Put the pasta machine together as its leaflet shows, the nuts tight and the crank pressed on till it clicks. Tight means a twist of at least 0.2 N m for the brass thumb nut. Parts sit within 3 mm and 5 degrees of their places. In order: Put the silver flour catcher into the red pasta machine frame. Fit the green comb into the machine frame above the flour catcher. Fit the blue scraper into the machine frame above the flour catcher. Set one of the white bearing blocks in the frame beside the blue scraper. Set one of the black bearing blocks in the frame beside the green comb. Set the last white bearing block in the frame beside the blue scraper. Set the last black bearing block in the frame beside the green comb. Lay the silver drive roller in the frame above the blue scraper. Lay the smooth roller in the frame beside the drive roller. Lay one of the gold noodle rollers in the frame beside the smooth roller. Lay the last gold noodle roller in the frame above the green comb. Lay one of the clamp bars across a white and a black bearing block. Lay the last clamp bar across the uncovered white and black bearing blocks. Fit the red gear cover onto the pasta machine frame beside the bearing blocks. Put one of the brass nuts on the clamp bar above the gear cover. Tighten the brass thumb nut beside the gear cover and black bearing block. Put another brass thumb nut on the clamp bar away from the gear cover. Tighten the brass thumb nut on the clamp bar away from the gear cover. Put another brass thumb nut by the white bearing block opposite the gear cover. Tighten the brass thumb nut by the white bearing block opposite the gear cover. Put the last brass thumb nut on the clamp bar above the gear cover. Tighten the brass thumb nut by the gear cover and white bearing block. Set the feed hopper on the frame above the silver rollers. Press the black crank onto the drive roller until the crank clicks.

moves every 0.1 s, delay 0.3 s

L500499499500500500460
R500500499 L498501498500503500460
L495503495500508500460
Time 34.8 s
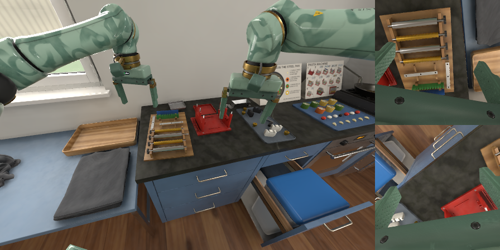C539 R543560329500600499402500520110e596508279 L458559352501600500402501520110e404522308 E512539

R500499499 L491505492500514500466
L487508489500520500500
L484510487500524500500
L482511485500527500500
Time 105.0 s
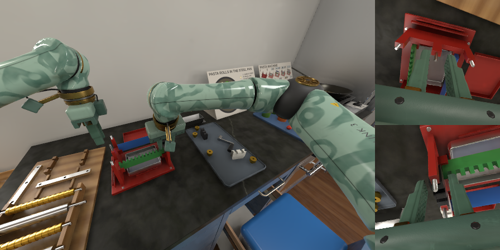C534 R482583336486595528411500455030e562528317 L433566326502600496454504589022e391531272 E488534

R502476499500499500503
R506466500499497499500
R514469501499494498500
R525485502499488495500
R534501503498484494500
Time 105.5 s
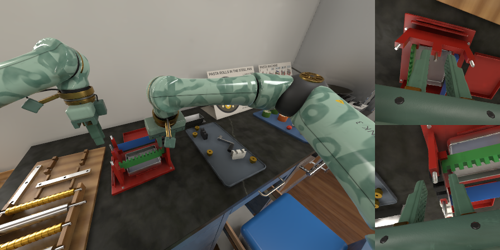C535 R482576336486595527411500454033e563523316 L433566326502600496454504589022e391531272 E488534

R536509503498482495500
R536511503498481495500
R536513502497481495500
R536513502497482495500
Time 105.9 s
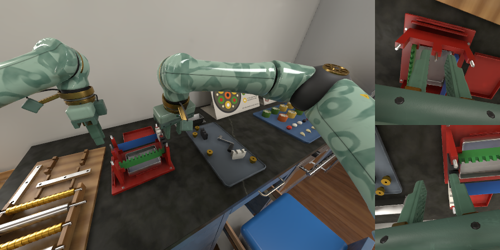C535 R493571337487597523422504438033e574524315 L433566326502600496454504589022e391531272 E488534

R537513503497482495500
R537513503497482495500
R537512503497482496500
R536512503498482496500
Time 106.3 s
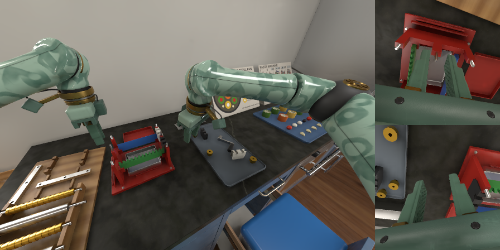C535 R510577339488598515445506417033e587531314 L433566326502600496454504589022e391531272 E488534

R536513503498481495500
R536513503498481495500
R536512503497482495500
R537512503497482495500
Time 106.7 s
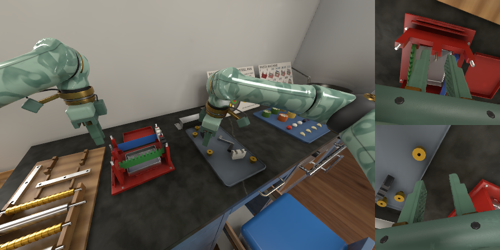C534 R524582340490599509466505406033e598537310 L433566326502600496454504589022e391531272 E488534

R537512503498482495500
R535512503498483496500
R531510503498485496500
R525508502498487497500
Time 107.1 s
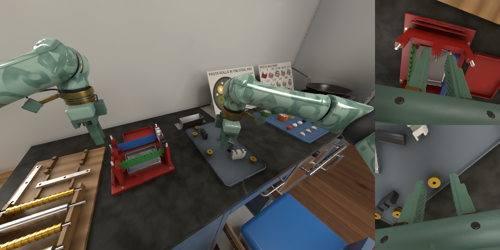C535 R539587341495600503493503400033e606542305 L433566326502600496454504589022e391531272 E488534

R517505501499491498500
R510503500499495498500
R505501500
hold
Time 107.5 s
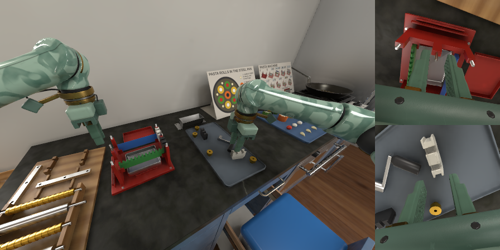C535 R551592342499600499514500401033e611545301 L433566326502600496454504589022e391531272 E488534

hold
hold
hold
R500510499501500500500
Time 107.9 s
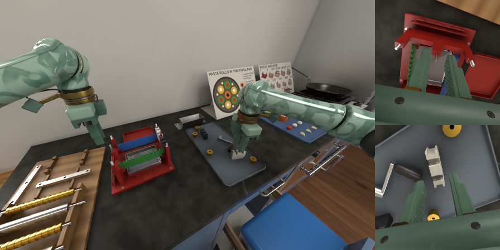C534 R553592343500600499517499401033e611545301 L433566326502600496454504589022e391531272 E488534

R499519500
R500521500
R499517500501500500500
R500510499
R500503499
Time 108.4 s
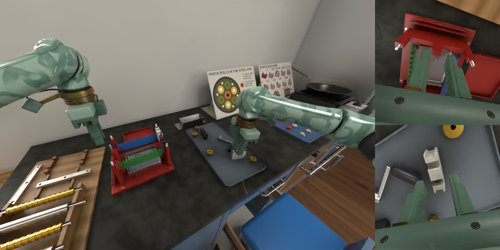C535 R553598343500600499517499401033e611548301 L433566326502600496454504589022e391531272 E488534

hold
R500500500500500501467
hold
hold
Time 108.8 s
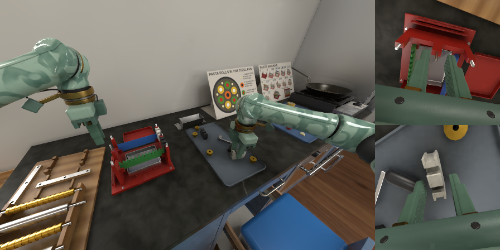C534 R553601343500600500517500401033e611549301 L433566326502600496454504589022e391531272 E488534

hold
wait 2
R500490499
R500479499
R500466499
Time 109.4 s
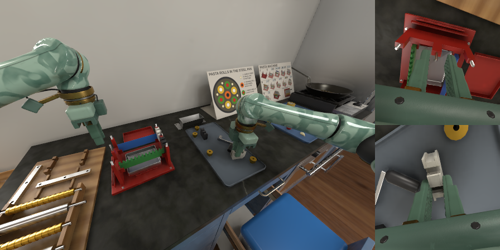C534 R553601343500600500517500401016e612549300 L433566326502600496454504589022e391531272 E488534

R500457499
R500450499
R500448499
R500451499
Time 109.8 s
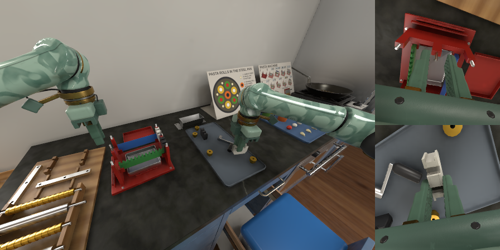C534 R553589343499600500517501401016e612543301 L433566326502600496454504589022e391531272 E488534

R500457499
R500470499
R500480499
R500490499
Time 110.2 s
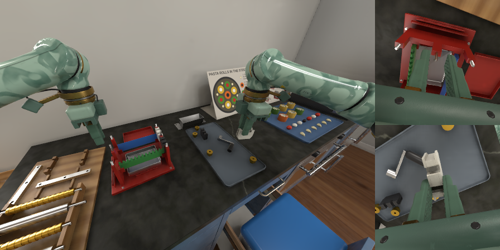C534 R553569343499600500517500401016e610532301 L433566326502600496454504589022e391531272 E488534

hold
R500499500
hold
hold
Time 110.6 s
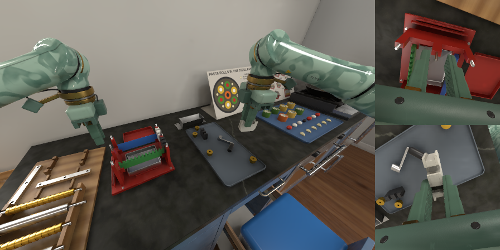C535 R553563343500600500517500401016e609529301 L433566326502600496454504589022e391531272 E488534

B499507506
B498518516
B496530526
B494540535
B493548542
B492551545
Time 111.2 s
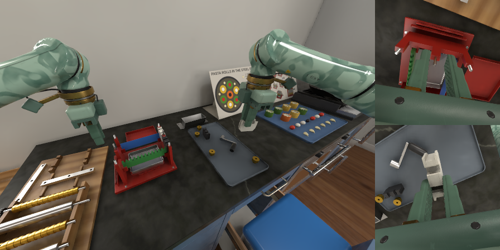C535 R553563343499600500517500401016e605529301 L433566326501600496454504589022e388531270 E488534

B492552545
B493548542
B494542537
B495533529
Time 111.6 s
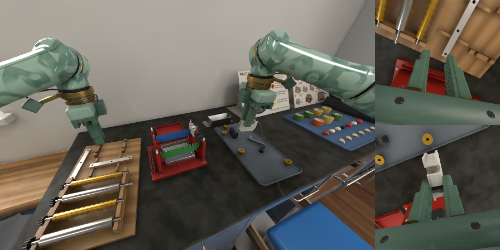C535 R553563343500600500517500401016e605529302 L433567326502600496454504589022e388531269 E488534

B497520518
hold
hold
hold
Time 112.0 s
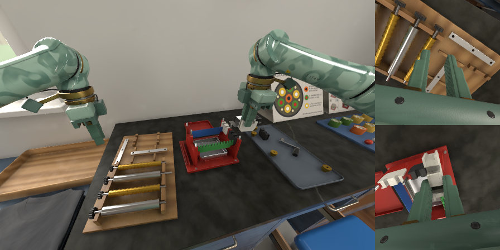C534 R553563343500600500517500401016e610529302 L433567326502600497454504589022e392531272 E488534

hold
hold
hold
hold
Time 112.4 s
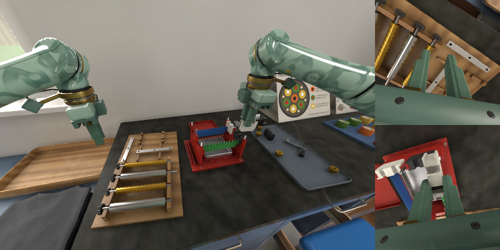C535 R553563343500600500517500401016e609529301 L433566326502600496454504589022e391531272 E488534

R495499502500505500500
R488498504500512500500
R480498507500519500500
R476498509500524500500
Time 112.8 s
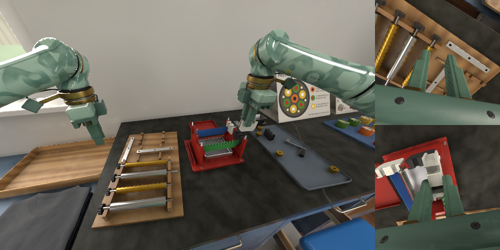C535 R553563343500600500516500401016e608529301 L433566326502600496454504589022e391531272 E488534

R472498510500528500500
R469497512500530501500
R468497512500531501500
R468497512501532501500
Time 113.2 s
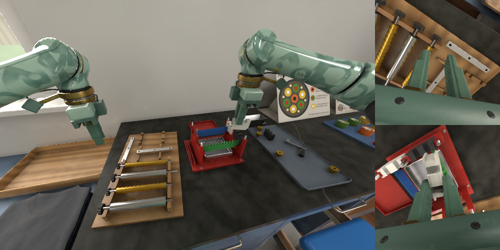C535 R544563346500600500487500401016e600524306 L433566326502600496454504589022e391531272 E488534

R468497512501532500500
R468497512500532500500
R468497512500532501500
R468497512500532501500
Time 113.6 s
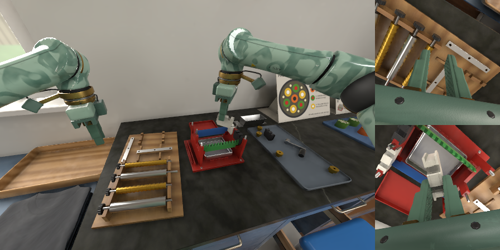C535 R529562352500600500439500421016e586518310 L433566326501600496454504589022e391531272 E488534

R469497512501531501500
R470499511501529500500
R478510508500522500500
R486521505500514501500
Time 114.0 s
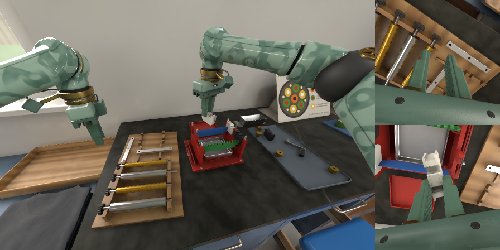C535 R517561357500600499413500451016e571514312 L433566326501600496454504589022e391531272 E488534

R495523503500507501500
R499517501
R500508499
R500502498
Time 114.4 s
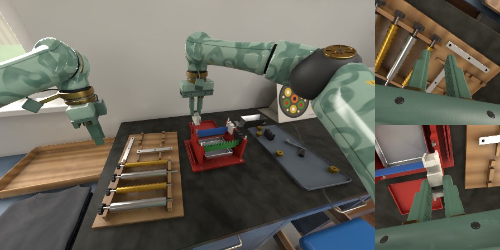C535 R509567360500600499402500478016e564516314 L433567326502600496454504589022e391531272 E488534

hold
hold
hold
hold
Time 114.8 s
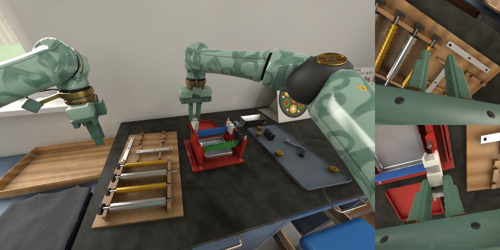C534 R509570360500600499402500479016e565517314 L433566326502600496454504589022e391531272 E488534

hold
R500500499499500499500
R500500499497499499500
R500502499497499499500
R500504499
R500505499499500499500
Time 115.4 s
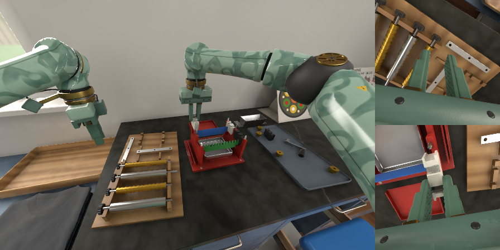C534 R509570360501600497402500478016e564518314 L433566326502600496454504589022e391531272 E488534

R500505499
R500505499
R500505500
R500505500
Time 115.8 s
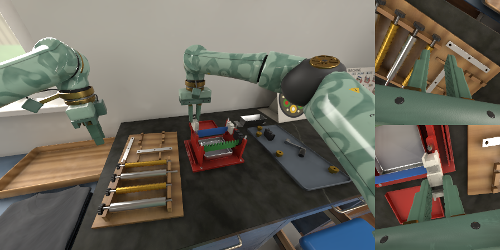C534 R509572360502600495402501478016e562519315 L433566326502600496454504589022e391531272 E488534

R500505499
R500505499
R500506499
R500506499
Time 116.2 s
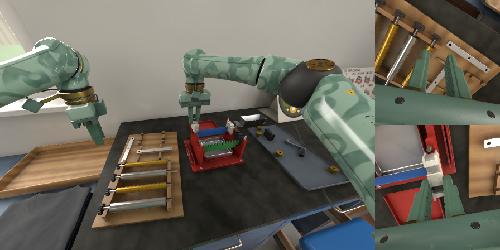C535 R509575360502600495402501478016e563520315 L433566326502600496454504589022e391531272 E488534

R500505500
R500504500
R500505500
R501505500
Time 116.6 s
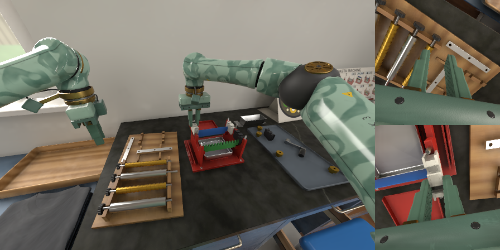C535 R509577360502600495402501478016e563522316 L433566326502600496454504589022e391531272 E488534

R501505500
R500505500
R500506499
R500506500
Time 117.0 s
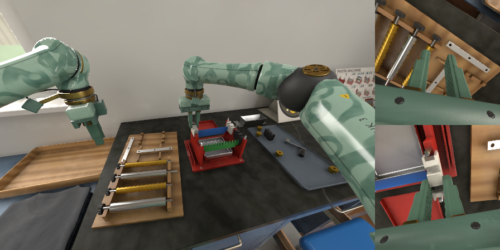C534 R509579360502600495402501478016e563523316 L433566326502600496454504589022e391531272 E488534

R500505500
R500505500
R500505500
hold
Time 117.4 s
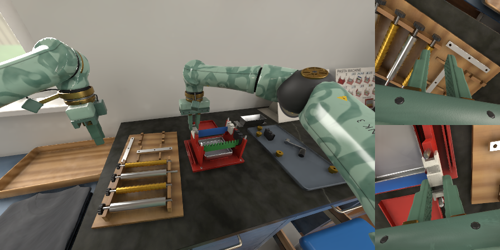C534 R509582360502600495402501478016e564524316 L433566326502600496454504589022e391531272 E488534

hold
R500501500500500500515
R500501500500500500512
hold
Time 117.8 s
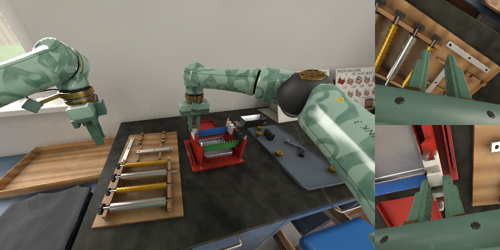C534 R509584360502600495402501478016e564525317 L433566326502600496454504589022e391531272 E488534

hold
R500498499
R500490499
R501481499500500500505
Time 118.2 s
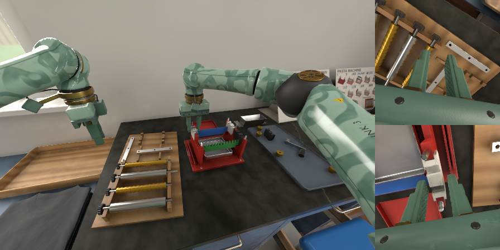C535 R509584360502600495403501478028e563525317 L433567326502600496454504589022e391531272 E488534

R504470499
R510465500
R527474504500502500500
R544489507501503500500
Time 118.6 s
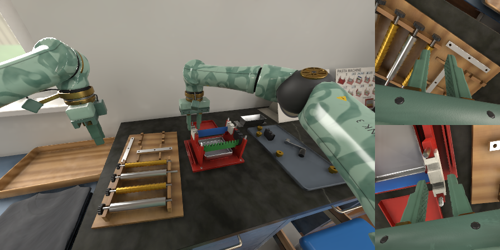C535 R509577360502600495403501478033e564521316 L433566326502600496454504589022e391531272 E488534

R553499508501503500500
R554501508500503500500
R553501508500503500500
R552501508501503500500
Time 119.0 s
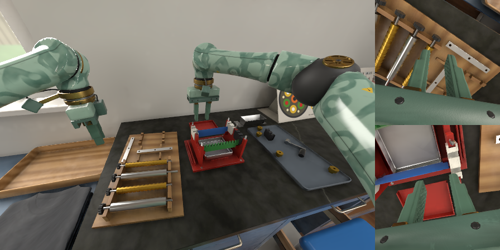C535 R522570362501600496402501480033e575519313 L433567326502600496454504589022e391531272 E488534

R553502509501503500500
R553503509501503500500
R552507508501504499500
R551510508500504499500
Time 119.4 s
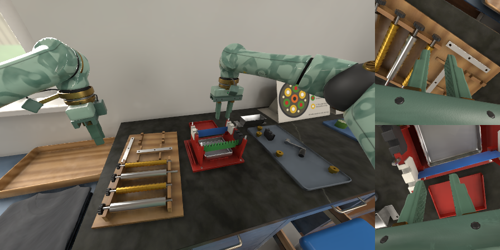C535 R544571366501600497401500485033e590521310 L433566326502600496454504589022e391531272 E488534

R550514508500503500500
R550517508501503500500e520511491
R549520507501503500500e517511492
R548521507501503500500
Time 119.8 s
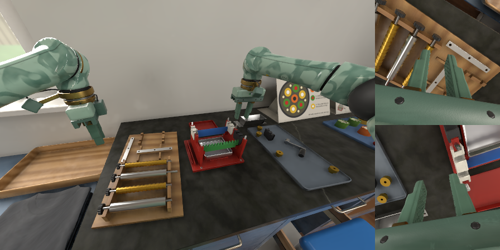C534 R569575370500600497400500490033e600526306 L433566326502600496454504589022e391531272 E488534

R548522508501503500500
R547522508501503499500
R542519507501503499500
R535515505
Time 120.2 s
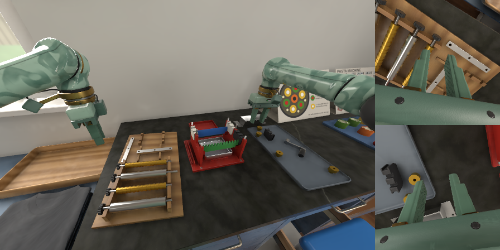C534 R586583373500600498400500494033e606532304 L433567326502600496454504589022e391531272 E488534

R525511504501501500500
R516507503501501500500
R508503502
R502500500
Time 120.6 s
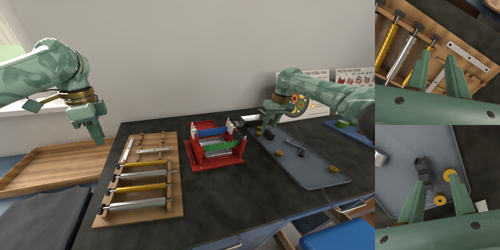C534 R604592376500600499400500498033e606536304 L433567326502600496454504589022e391531272 E488534

hold
hold
hold
hold
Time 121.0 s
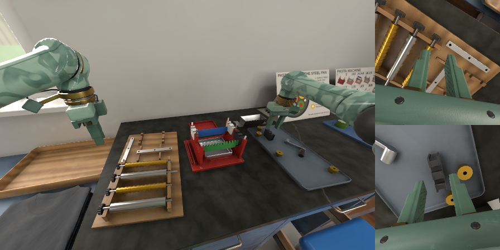C535 R606593376500600499400500498033e606537304 L433567326502600496454504589022e391531272 E488534

hold
R499499500
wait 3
R500509498500500499500
R500519498
R501522498
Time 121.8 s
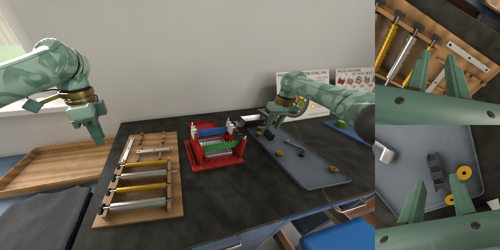C535 R606593377500600499400500498033e606537304 L433567326502600496454504589022e391531272 E488534

R501517499501500500500
R501510499
hold
hold
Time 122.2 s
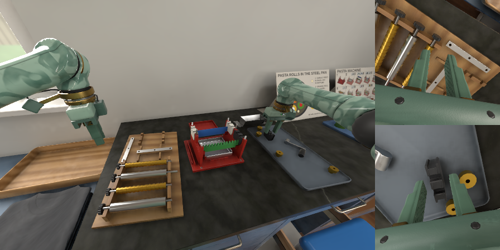C535 R606600376501600499400501498033e607540304 L433567326502600496454504589022e391531272 E488534

R499499500500500500467
hold
hold
hold
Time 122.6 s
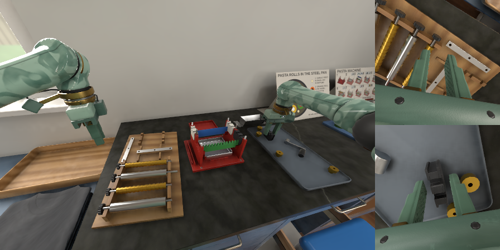C535 R606601376501600500400501498020e607541304 L433567326502600496454504589022e391531272 E488534

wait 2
R500489499
R498479498
R490469495500499500500
R479464491500498500500e505481494
